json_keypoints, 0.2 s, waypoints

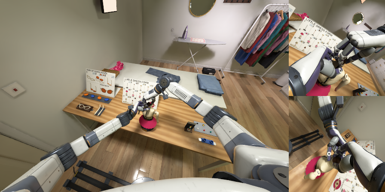R 580 -109 329, -1 0 -100, 12 99 0, 18, tips 12 30 124, 25 59 125, 6 67 126, -9 41 58, -21 41 52. L 583 -102 302, 8 -94 -35, -100 -9 0, 18, tips 15 -25 124, 15 -71 125, 6 -45 63, -10 -43 56, -22 -42 51. Base. Head -8 46. Camera 129 -11 894, 69 -10 -72, -14 -99 0
{"right": {"points": [580.2, -108.3, 448.5, 577.3, -127.6, 328.6, 581.8, -89.6, 328.4], "thumb": [11.9, 29.5, 124.0], "index": [25.1, 58.8, 125.1], "middle": [6.0, 66.7, 125.8], "ring": [-9.5, 40.5, 57.9], "little": [-21.4, 40.8, 52.4]}, "left": {"points": [573.2, 10.6, 343.2, 563.9, -103.3, 301.8, 602.2, -100.0, 301.9], "thumb": [15.3, -24.6, 123.8], "index": [15.2, -70.8, 125.3], "middle": [6.4, -45.3, 62.7], "ring": [-10.1, -43.0, 55.9], "little": [-21.8, -41.7, 51.0]}, "base": [0.0, 0.0, 0.000], "head": [-0.141, 0.799]}

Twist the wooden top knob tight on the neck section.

{"right": {"points": [581.4, -110.4, 447.3, 575.1, -120.5, 327.3, 588.2, -101.2, 327.2], "thumb": [19.1, 61.5, 110.3], "index": [21.4, 44.2, 119.2], "middle": [5.1, 45.4, 116.8], "ring": [-10.5, 41.2, 56.3], "little": [-21.2, 41.1, 51.6]}, "left": {"points": [573.1, 11.8, 343.1, 571.0, -101.3, 301.5, 595.0, -99.2, 301.5], "thumb": [18.5, -56.5, 112.9], "index": [20.2, -38.3, 112.8], "middle": [6.4, -44.6, 62.4], "ring": [-10.2, -43.2, 55.7], "little": [-21.1, -40.8, 51.7]}, "base": [0.3, 0.7, 0.000]}
